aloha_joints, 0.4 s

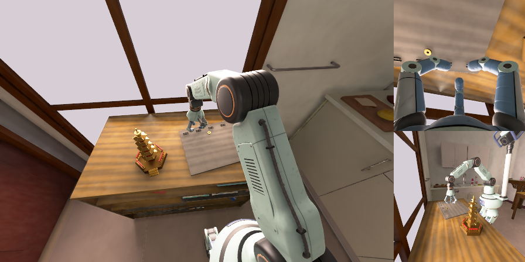R joints -15 42 78 -1 55 -62, 570 154 120, -1 1 -100, 22 98 0, 36, tips 0 -26 132, 22 13 132, -23 13 132. Torso joints 307. Base. Head -6 50. Camera 47 202 715, 64 -7 -77, -11 -99 0
[-0.259, 0.735, 1.360, -0.020, 0.961, -1.082, 0.25, 0.000, -0.026, 0.132, 0.022, 0.013, 0.132, -0.023, 0.013, 0.132, 0.307, 0.000, 0.000, 0.000, -0.106, 0.872]

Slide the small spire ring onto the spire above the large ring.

[-0.147, 0.840, 1.310, -0.010, 0.899, -1.225, 0.25, 0.000, -0.026, 0.132, 0.022, 0.012, 0.132, -0.023, 0.013, 0.132, 0.307, 0.000, 0.000, 0.000, -0.107, 0.872]
